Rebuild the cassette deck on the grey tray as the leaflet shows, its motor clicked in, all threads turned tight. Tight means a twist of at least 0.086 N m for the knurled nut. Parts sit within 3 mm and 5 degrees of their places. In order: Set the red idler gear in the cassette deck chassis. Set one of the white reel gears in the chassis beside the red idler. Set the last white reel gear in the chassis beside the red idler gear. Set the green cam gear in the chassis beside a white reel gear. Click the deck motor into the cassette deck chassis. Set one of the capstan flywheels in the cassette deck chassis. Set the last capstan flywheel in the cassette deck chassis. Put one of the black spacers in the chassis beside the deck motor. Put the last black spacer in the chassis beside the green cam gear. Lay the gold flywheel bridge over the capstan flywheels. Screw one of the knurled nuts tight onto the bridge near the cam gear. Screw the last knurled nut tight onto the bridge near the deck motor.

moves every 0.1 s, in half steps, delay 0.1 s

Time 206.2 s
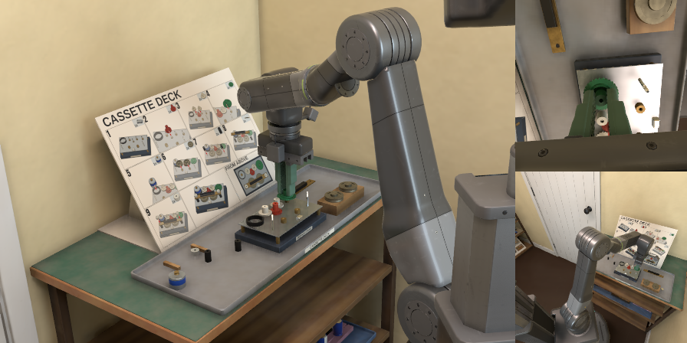C524 R507670602500600500580500440012e542571526

R502510498
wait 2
R500500498500500500510
R500500498500500500508
hold
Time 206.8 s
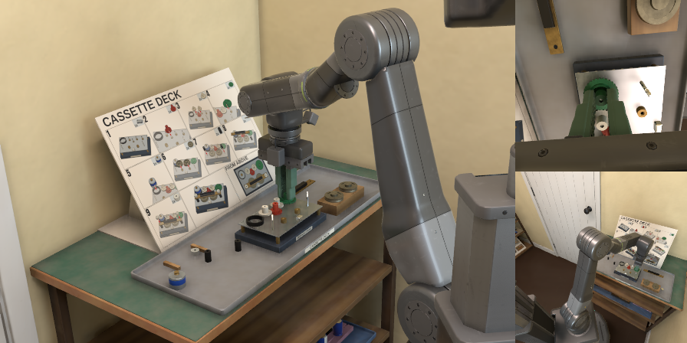C524 R507671602500600500580500440012e542571527

hold
hold
hold
R502488500
R502472500
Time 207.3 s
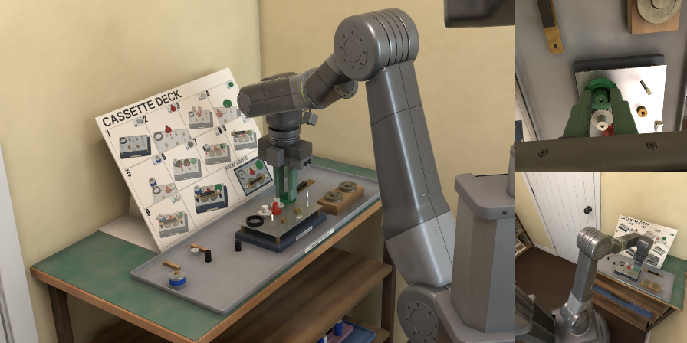C524 R507671602500600500580500440020e542571526

R495456490500500500525
R483450475
R468460454
R451478433
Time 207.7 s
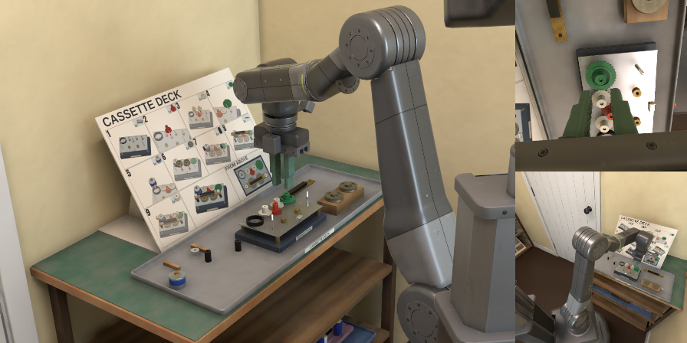C524 R503662597500600500580500440020e544569521

R442494423
R440500419
R440502419
R440504421
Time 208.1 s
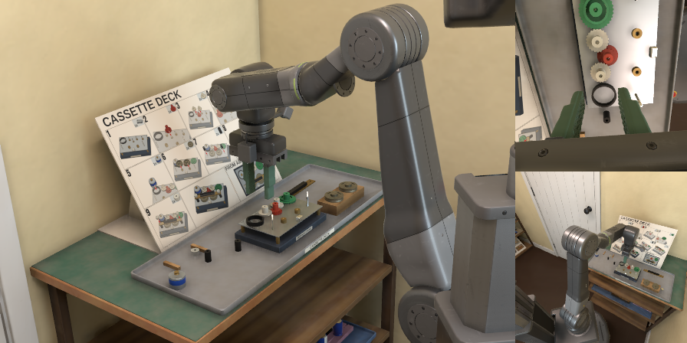C524 R490661580501600500580500440045e543567513

R440510421
R440514421
R440514423
R442518423
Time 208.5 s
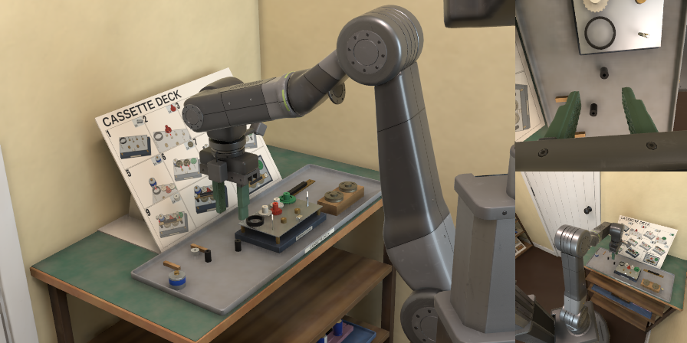C524 R476664563501600500580500440045e540567508

R442520421
R442518421
R444518425
R446516429
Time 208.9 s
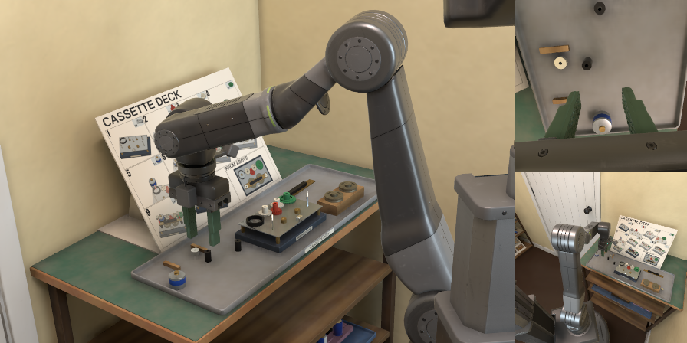C524 R463669546501600500580499440045e534568504

R455514442
R468510458
R483504477
R494500492
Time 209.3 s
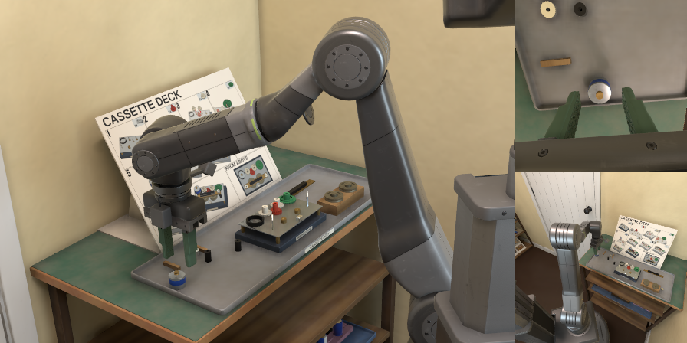C524 R455671536501600500580500440045e529569501

R500500498
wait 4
R502498502
hold
hold
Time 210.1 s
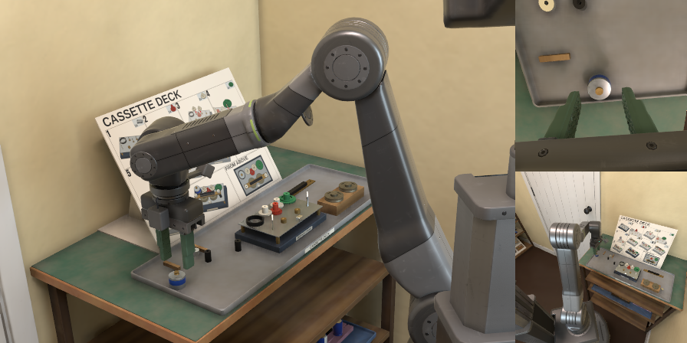C524 R455671536500600500580500440045e529569501

R502500500
hold
R502502500
R498510500500498502500
R496522498
R498530498
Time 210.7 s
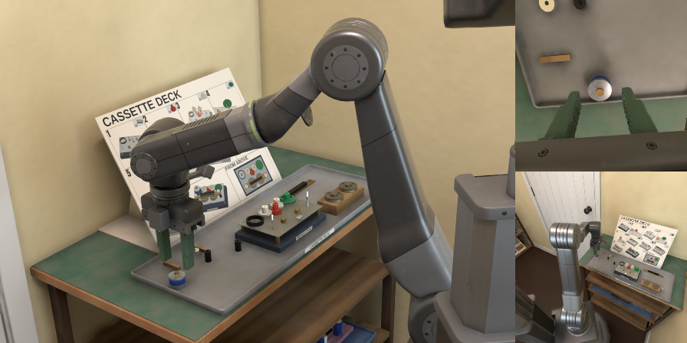C524 R455673536500600500580500440045e528570502

R500534498
R500528500
R502520500
R502510500
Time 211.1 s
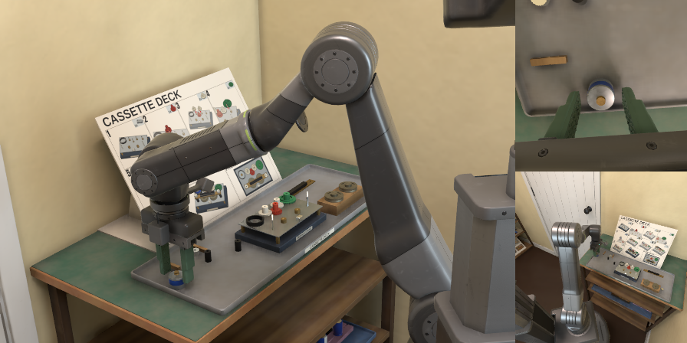C524 R454679536500600500580500441045e525571502

hold
hold
R502498500500500500476
hold
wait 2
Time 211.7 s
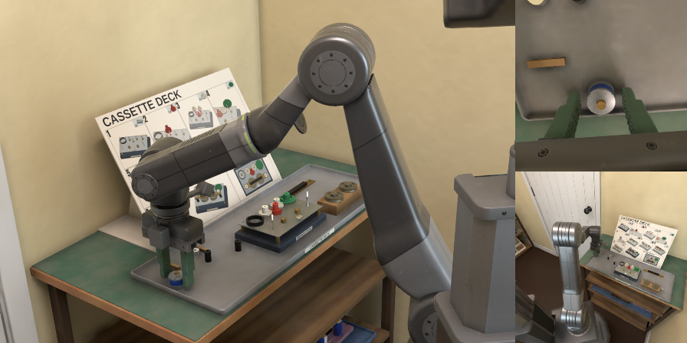C524 R454680536500600500580500441045e525571502

hold
hold
R502496500
R502478500500500500491
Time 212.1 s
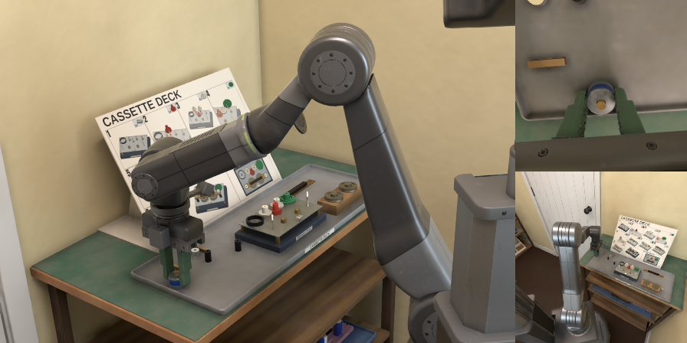C524 R454680536500600500580500441029e525571502

R502458500
R506436504
R511426513
R532432538
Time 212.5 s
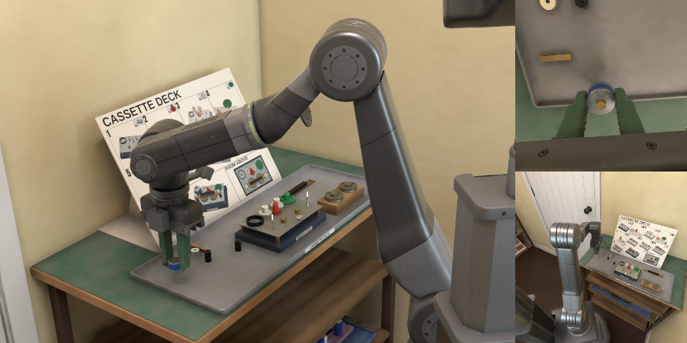C524 R456668537500600500580500441029e531569501

R551450561
R564468575
R568482582
R570492584
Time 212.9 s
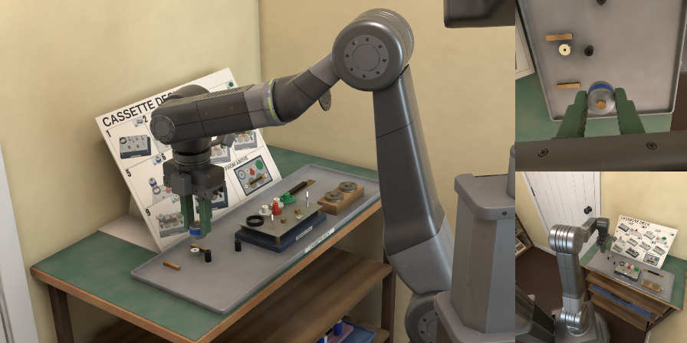C524 R468660552499600499580500441029e539566504

R570494582
R570496582
R568498582
R562510575
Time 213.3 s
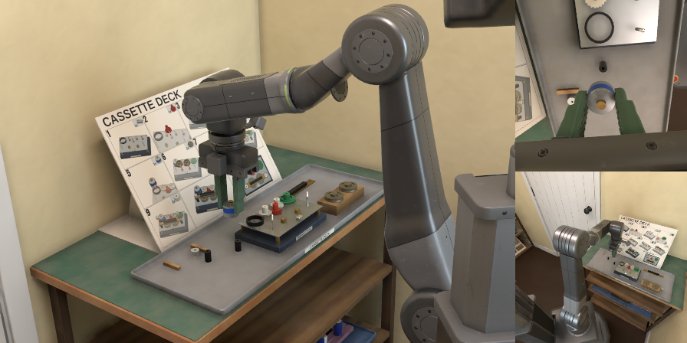C524 R483660570499600499580500441029e543566509

R555522563
R534530538
R513532515
R502522500
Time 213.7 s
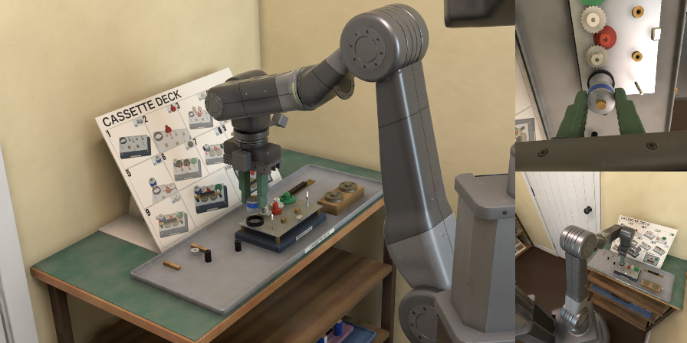C524 R490666579500600500580500441029e542567514

hold
hold
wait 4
R500498498
hold
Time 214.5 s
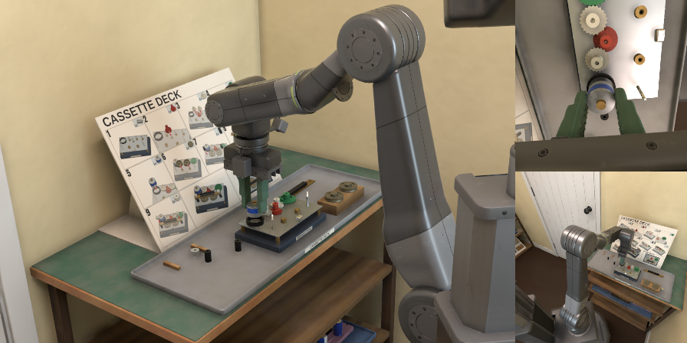C524 R490667579500600500580500441029e542567514

R502498498
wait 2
R502506500
R502512500
R502514500500500502500
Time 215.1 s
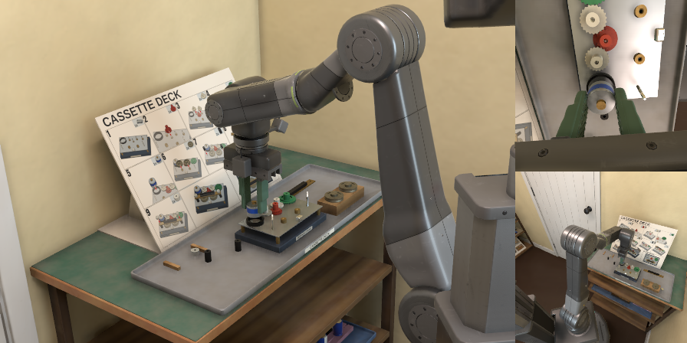C524 R490668579500600500580500441029e541568514

R502510500
R502508500
R502510500
R502512498
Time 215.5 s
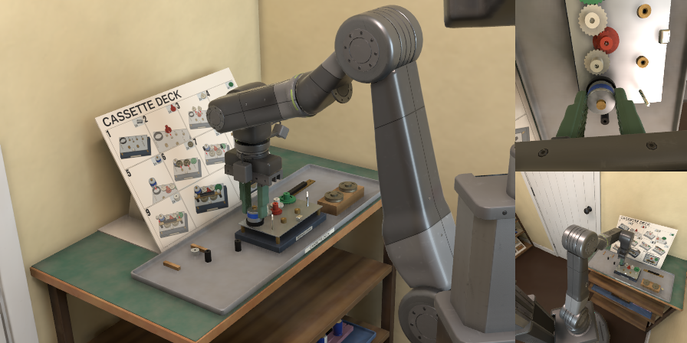C524 R490670579499600500580501441029e541568515

R502512498
R502516498
R502522498
R502528498
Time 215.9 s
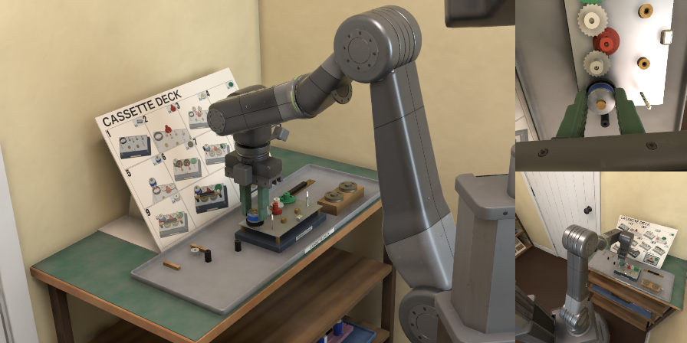C524 R490671579499600500580501441029e540568515

R502530500
R502524500
R502514498
R502506498
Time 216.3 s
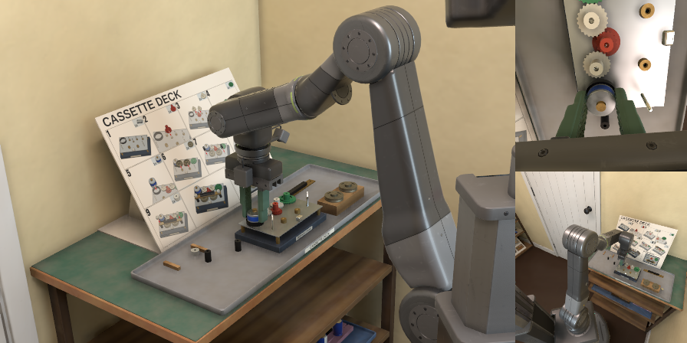C524 R490672579499600500581501441029e540568515

R502502498
R502500498
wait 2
R502498498
R502496498
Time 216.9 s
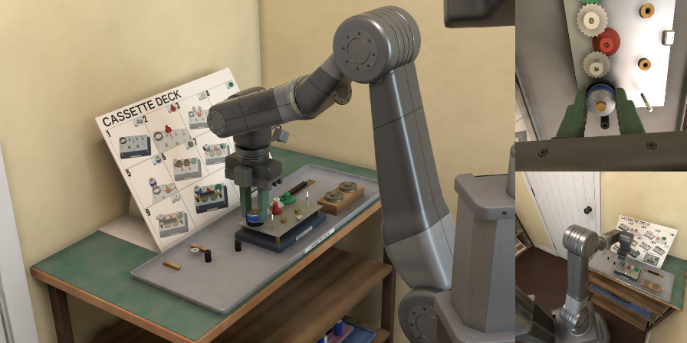C524 R490672579499600500580501441029e540568515

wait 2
R502496500498500500510
R502496500498500500508
R502488498
R502476498
R502462498
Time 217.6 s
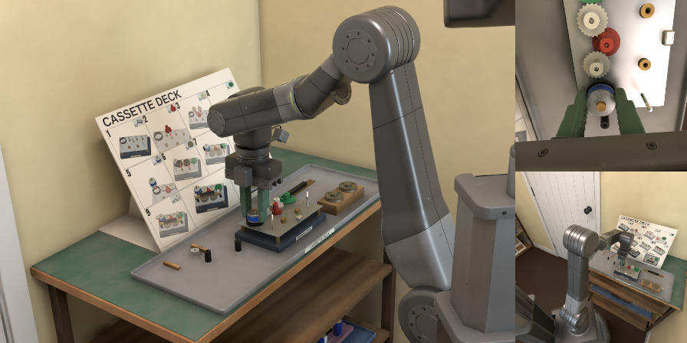C524 R490671579499600499581501441039e541568515

R506464502500500500518
R521462517
R542464534
R563478551
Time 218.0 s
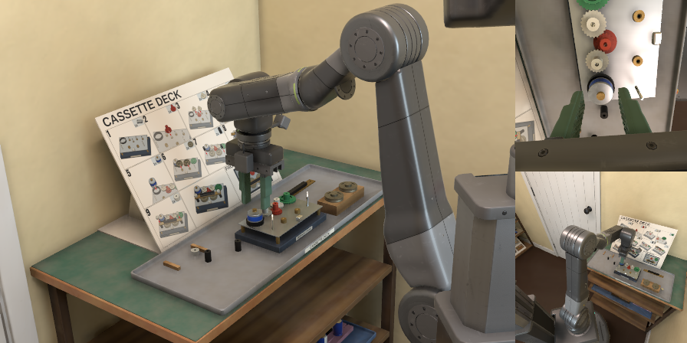C524 R493663582499600500581501441037e545567514

R577492562
R583502566
R585504568
R583506568
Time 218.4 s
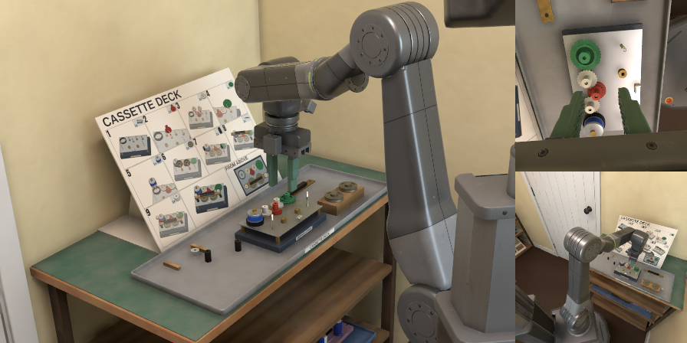C524 R510661595498600499581501441039e548567520

R583510566
R583516564502502498500
R581520564
R577520562500500498500
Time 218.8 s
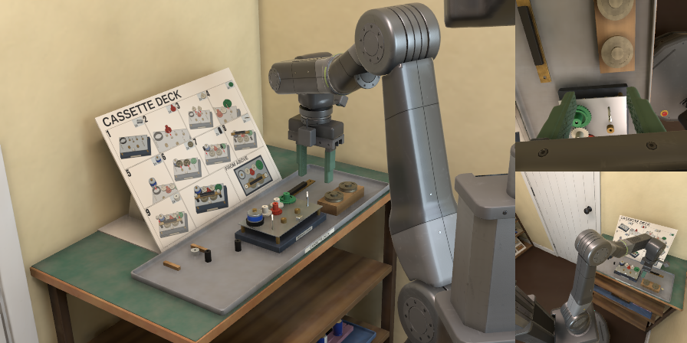C524 R528664610499600499580501440055e550570529

R571520558
R554516543500500498500
R537510528
R517502513502500498500
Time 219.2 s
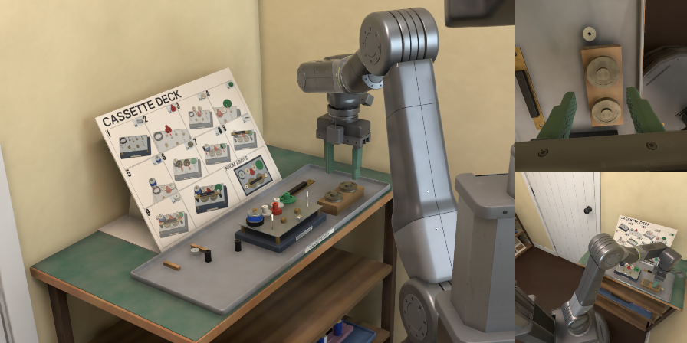C524 R541668621500600499580499440055e552573538

R506500502
hold
hold
R500510498
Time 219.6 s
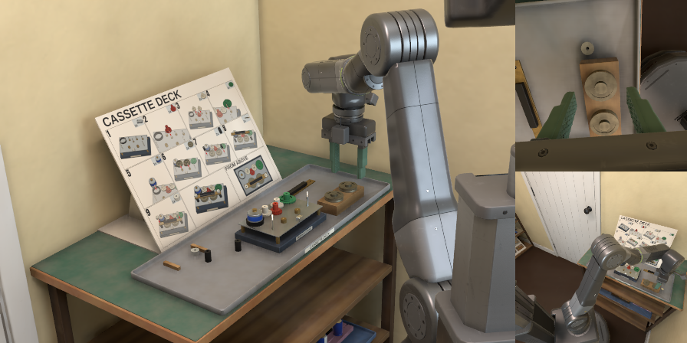C524 R542669622500600499580499440055e553573538

R500522498
R500530498
R502530498
R502524498502500502500
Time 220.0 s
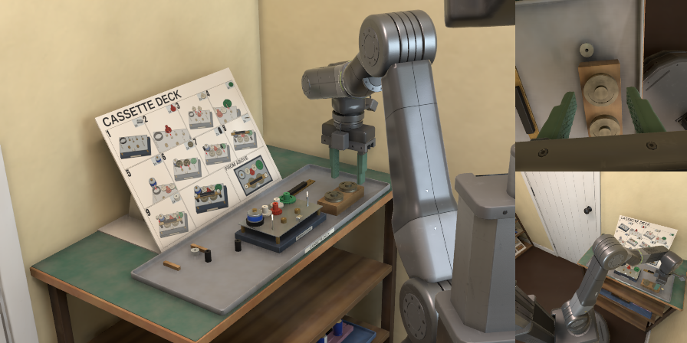C524 R542674622501600499580499440055e552575540

R500518498
hold
hold
R502498498500500500479
